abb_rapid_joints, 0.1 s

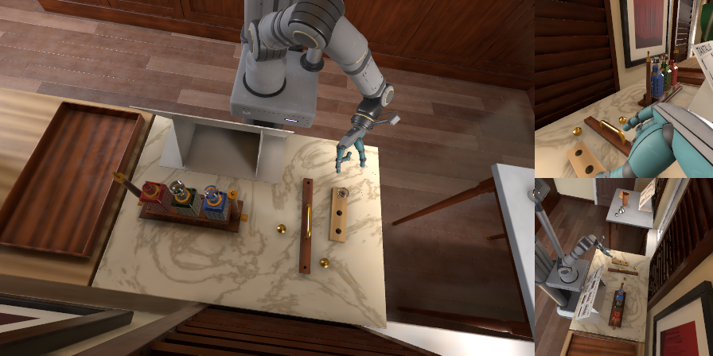R joints -23 40 53 120 89 -90 30, 355 294 161, 70 31 -64, 41 -91 0, 44, tips 13 1 104, 13 78 105, 5 36 62. Torso joints 573. Base. Camera 705 44 802, -39 2 -92, -13 99 8
MoveAbsJ [-23.4,40.3,52.9,120.0,89.3,-89.7,30.0], vmax, fine, tool0;
g_MoveTo 43.9;
Set_thumb [13.0,0.6,104.2];
Set_index [12.6,77.8,105.5];
Set_middle [5.1,36.3,61.9];
Set_torso [573.5];
Set_base [0.0,0.0,0.0];

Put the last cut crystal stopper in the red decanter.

MoveAbsJ [-28.6,51.0,45.2,116.3,82.3,-89.1,36.1], vmax, fine, tool0;
g_MoveTo 44.3;
Set_thumb [13.0,0.7,104.2];
Set_middle [5.1,36.3,62.0];
